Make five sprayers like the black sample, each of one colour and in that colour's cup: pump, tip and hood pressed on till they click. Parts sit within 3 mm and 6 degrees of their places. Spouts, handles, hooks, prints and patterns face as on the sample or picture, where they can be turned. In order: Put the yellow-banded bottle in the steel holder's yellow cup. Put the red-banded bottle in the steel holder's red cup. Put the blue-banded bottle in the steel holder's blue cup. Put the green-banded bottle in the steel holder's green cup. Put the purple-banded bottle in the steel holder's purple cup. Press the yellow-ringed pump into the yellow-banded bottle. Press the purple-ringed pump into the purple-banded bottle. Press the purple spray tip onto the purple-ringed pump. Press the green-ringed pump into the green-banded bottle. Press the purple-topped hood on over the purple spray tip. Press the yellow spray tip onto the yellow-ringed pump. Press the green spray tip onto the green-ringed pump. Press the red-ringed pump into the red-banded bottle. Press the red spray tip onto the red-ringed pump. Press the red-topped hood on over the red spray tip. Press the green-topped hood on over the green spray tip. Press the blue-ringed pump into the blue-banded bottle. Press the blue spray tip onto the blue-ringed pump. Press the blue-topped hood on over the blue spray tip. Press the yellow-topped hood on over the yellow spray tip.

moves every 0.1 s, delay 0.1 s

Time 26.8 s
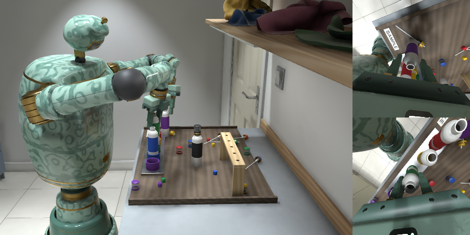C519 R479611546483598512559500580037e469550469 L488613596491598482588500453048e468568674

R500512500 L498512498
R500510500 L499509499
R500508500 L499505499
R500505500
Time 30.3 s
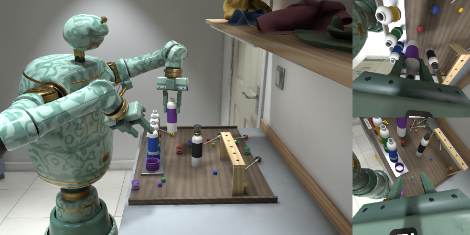C519 R476594484546571553588469464046e397568412 L496592537497598480598499481037e499549622

R488491448517517505500e446504509 L481514448499495500500
R489491451516515506500e457505510 L475517457498496499500
R490491454515514506500e469504510 L470520466499497499500
R492492464512511505500 L471518477
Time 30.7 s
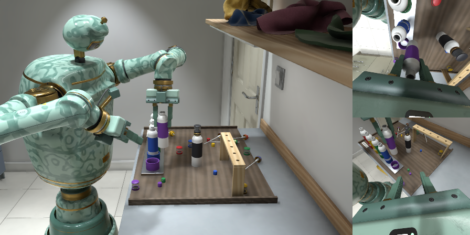C519 R472590463554562557579486440046e373570416 L489598517498598480599499488037e499549600

R495494477508507504500 L478512488
R498496488504504502500 L488507495499500501500
hold
R500500500
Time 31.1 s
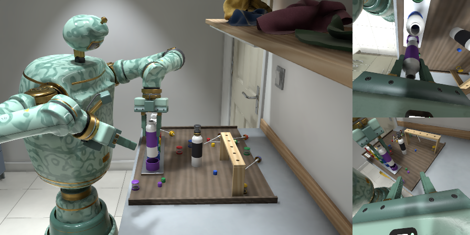C519 R469588451558557558571500430046e366570418 L479604510498598479599499489037e498550591

R500500500500500500500
hold
L500502501
L500506502
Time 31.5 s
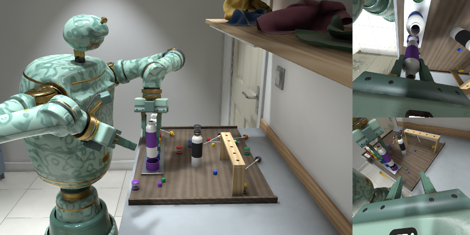C519 R469588451558557558571500430046e366570418 L479604510498598479599499489037e498551591

L499510503
L499512502
L500513500
L499514500
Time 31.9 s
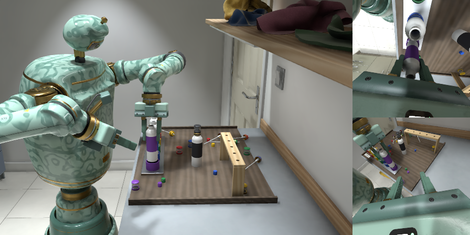C519 R469588451558557558571500430046e366570418 L479609510498598479599499489037e499553592

L500514501
L500512501
L499508500
L499506500
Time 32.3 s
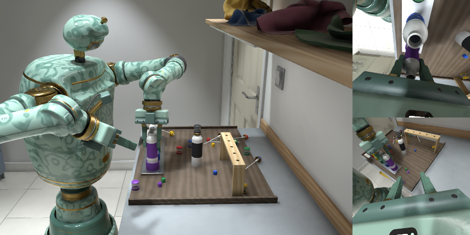C519 R469588451558557558571500430046e366570418 L479614510498598479599499489037e500557591

L499504500
hold
L500501501
hold
hold
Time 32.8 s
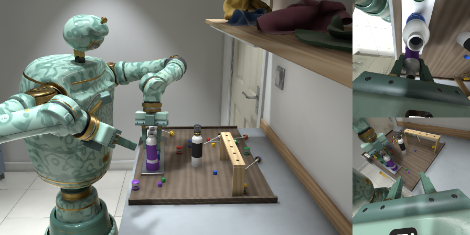C519 R469588451558557558571500430046e366570418 L479616510498598479599499489037e500558591

L500501501500500500510
L500501501500500500509
hold
hold
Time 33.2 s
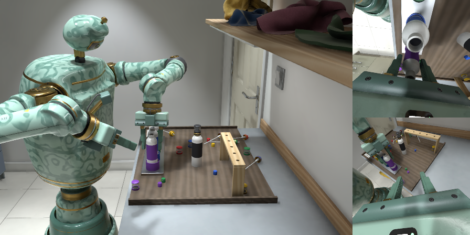C519 R469588451558557558571500430046e366570418 L479616510498598479599500489046e500559592

L500496501
L500491502
L500485503
L500480504
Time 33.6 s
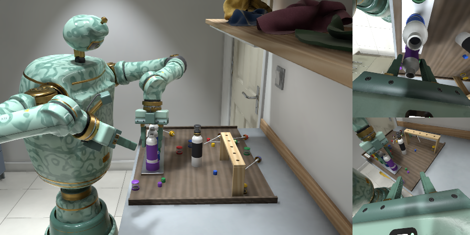C519 R469588451558557558571500430046e366570418 L479615511498598479599500489046e500557592

L500477508501498501500
L501477513504496502500
L503476521509493504500
L505473531513489507500
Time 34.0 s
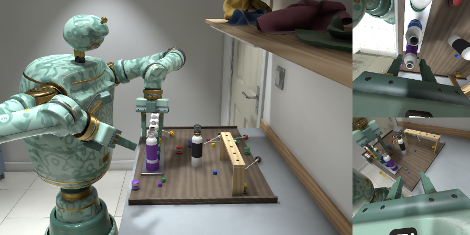C519 R469588451558557558571500430046e366570418 L480604516497598483600502494046e499550595

L508476541515486507500
L513486550514483506500
L516496556512482504500
L519504559510482503500
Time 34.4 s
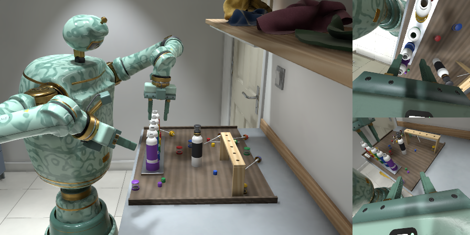C519 R469588451558557558571500430046e366570418 L484596534489599501598510518046e496539604

L520510560509482502500
L519514559508483501500
L518518558507484500500
L518522557507484499500
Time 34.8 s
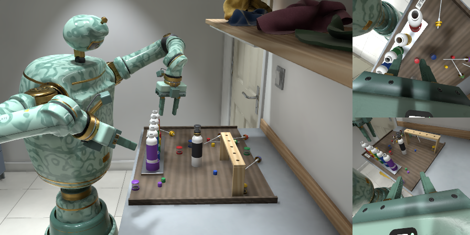C519 R469588451558557558571500430046e366570418 L492600557486599508591510541046e494538624

L515527555508485500500
L512534552508487500500
L507539545509490500500
L501543537509493501500
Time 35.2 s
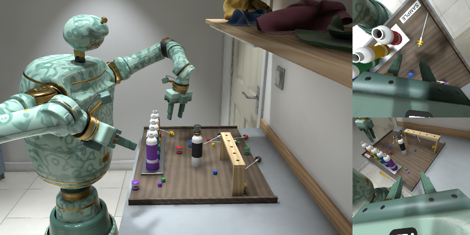C519 R469588451558557558571500430046e366570418 L499614583483597515578504563046e490545641

L497538525507497501500
L496527514505499501500
L497514506
L499505502
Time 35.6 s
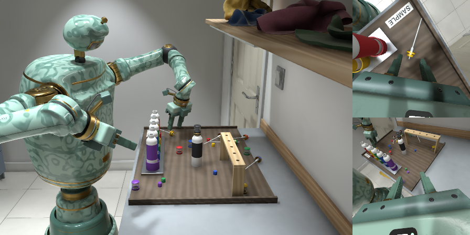C519 R469588451558557558571500430046e366570418 L498628592480595523575500566046e491553646

hold
hold
hold
L499500499501503500488
L498500498501506501500
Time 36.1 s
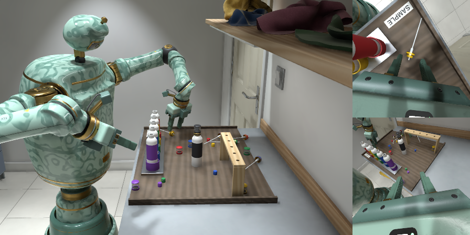C519 R469588451558557558571500430046e366570418 L498629592480595523575499566046e491553646

L498499498500507501500
L498499499500505500500
hold
L500500499500501500500
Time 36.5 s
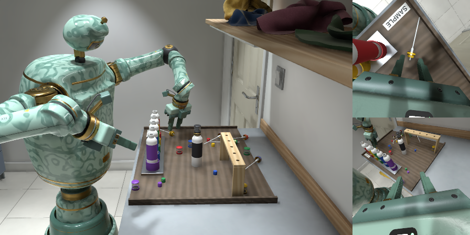C519 R469588451558557558571500430046e366570418 L497628592482595526580499560034e492553644

hold
hold
L498506503
L496512504
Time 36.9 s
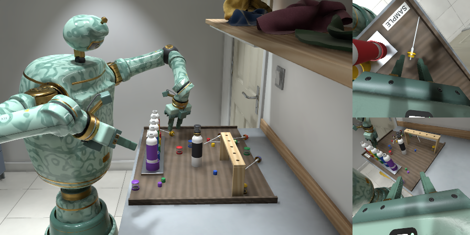C519 R469588451558557558571500430046e366570418 L497629591482595526581499559034e492553644

L496514504
L497512504
L497510504
L498508503
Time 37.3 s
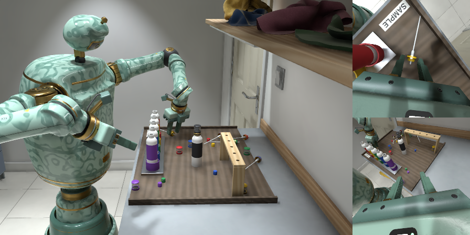C519 R469588451558557558571500430046e366570418 L496634593482595526581499559034e492557645

L499504501
hold
hold
hold
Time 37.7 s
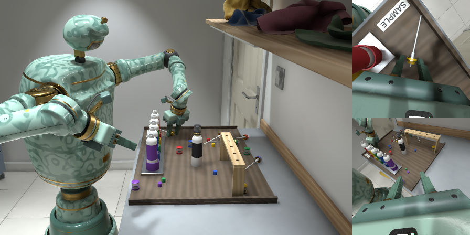C519 R469588451558557558571500430046e366570418 L496636594482595526581499559034e492558645

L500500501500500500466
hold
hold
L499499500
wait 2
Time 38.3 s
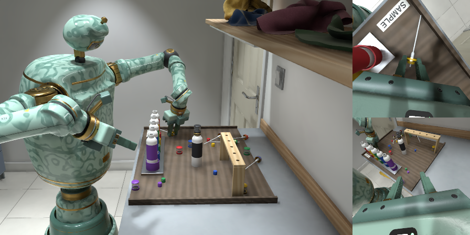C519 R469588451558557558571500430046e366570418 L496636594482595526581499559024e492558645

L500497499
L501492498
L504482495496502498500
L507470490490505494500
L509462486484509490500
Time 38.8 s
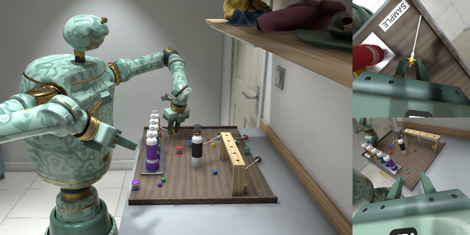C519 R469588451558557558571500430046e366570418 L496634593482595525581500559024e492556646

L511458483479512488500
L511456482476514488500
L509456481475515488500
L507456481474515489500
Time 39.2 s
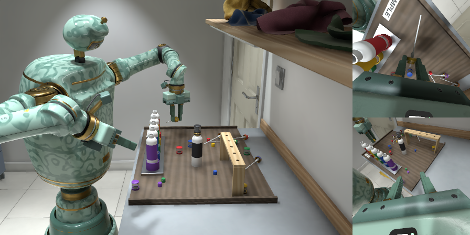C519 R469588451558557558571500430046e366570418 L501614585502600496590500543024e483554658

L504455480474515492500
L498454480474516494500
L492453479474517495500
L483455478475518497500
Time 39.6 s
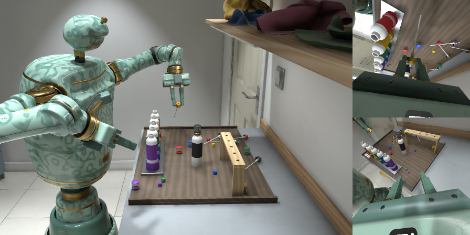C519 R469588451558557558571500430046e366570418 L502594577509590457598499520024e474558668

L473458478476519500500
L467466479477519501500
L465477479477518502500
L467488481478515504500
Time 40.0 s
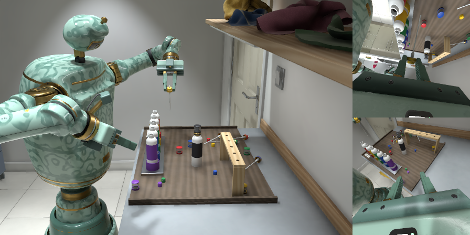C519 R469588451558557558571500430046e366570418 L491576568495569428600499492024e469561672

L473497484481512505500
L481502489485508504500
L489502494491504503500
L495501497496502502500
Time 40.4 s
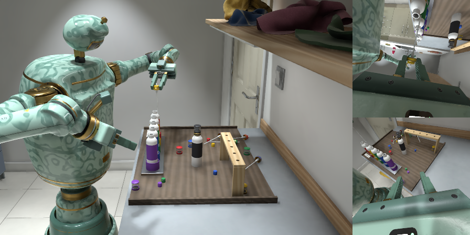C519 R469588451558557558571500430046e366570418 L480574561478546414597499474024e467566674

hold
L499501500
hold
hold
